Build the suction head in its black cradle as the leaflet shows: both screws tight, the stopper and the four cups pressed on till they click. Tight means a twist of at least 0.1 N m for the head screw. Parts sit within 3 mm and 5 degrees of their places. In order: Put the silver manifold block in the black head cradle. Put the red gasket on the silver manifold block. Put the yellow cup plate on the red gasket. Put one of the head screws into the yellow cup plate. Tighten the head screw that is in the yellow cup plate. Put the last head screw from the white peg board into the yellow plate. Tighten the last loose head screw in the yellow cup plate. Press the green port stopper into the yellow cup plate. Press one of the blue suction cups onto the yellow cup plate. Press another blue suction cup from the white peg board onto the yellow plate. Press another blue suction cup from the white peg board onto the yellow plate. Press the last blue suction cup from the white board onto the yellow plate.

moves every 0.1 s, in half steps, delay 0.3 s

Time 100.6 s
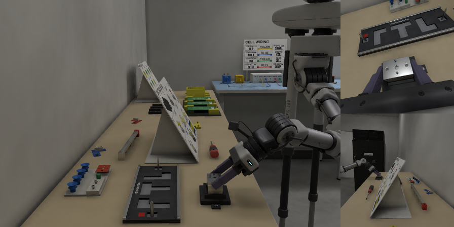C512 R525601475423564504505500600060e644587520

R502482501
hold
R500494500
hold
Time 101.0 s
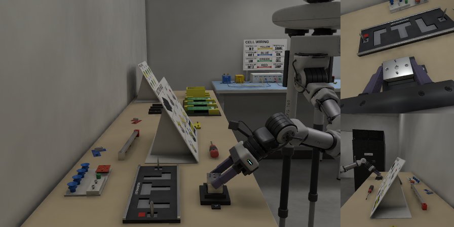C512 R525599475423564504505500600060e644587519

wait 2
R500504500
R502508501
R502510501
R500508500
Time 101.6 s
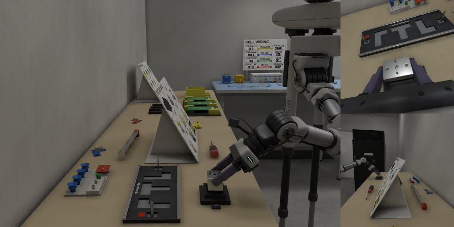C512 R525598475423564504505500600060e644586519

R500508500
R500508500
R500512500
R500500500500500500500
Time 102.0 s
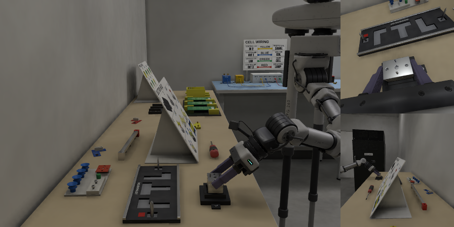C512 R525600475423564504505500600060e644587520

hold
hold
hold
hold
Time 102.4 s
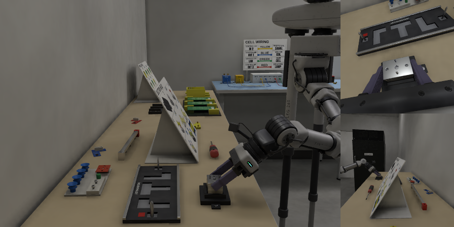C512 R525601475423564504505500600060e644587520

hold
R502490501
R502482501
R502484501
R500494500500502500500
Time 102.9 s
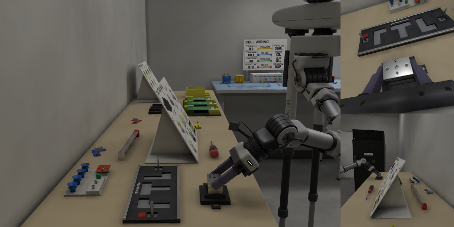C512 R525600475423563504505500600060e644587520

hold
hold
hold
R502502501
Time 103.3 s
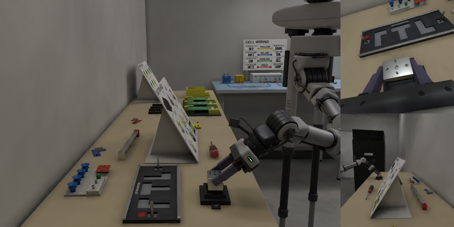C512 R525598475423564505506500600060e644586519

R504506499
R502508499
R500510500
R500510500
R500510500
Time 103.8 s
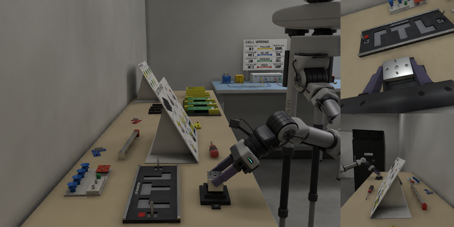C512 R526599475423564505506500600060e644587519

R500514500
R500500500
hold
hold
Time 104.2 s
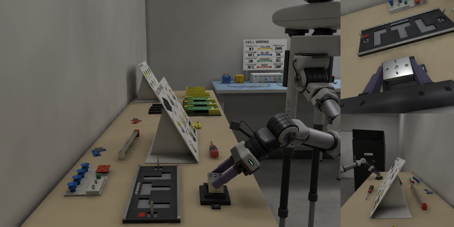C512 R525600475422563505506500600060e644587520

hold
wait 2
R500494500
R500488500
R499488502
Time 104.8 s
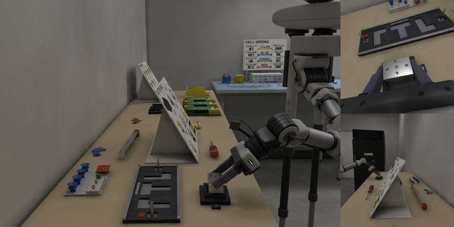C512 R525600475423564505506500600060e644587519

hold
hold
hold
R500500500
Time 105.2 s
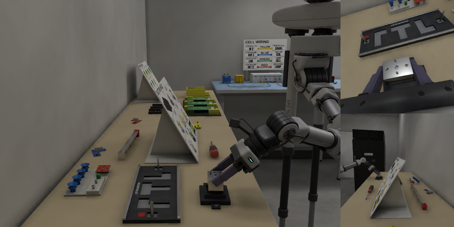C512 R525598475423564505506500600060e644586519

R498504499500498500500
R498508499
R498508499
R500508500
R500510500
R500510500
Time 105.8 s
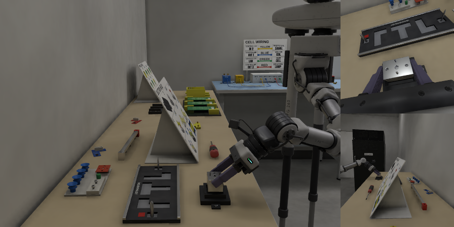C512 R525600475423564504505500600060e644587519

R500510500
R502508501
R502508501
R500506500
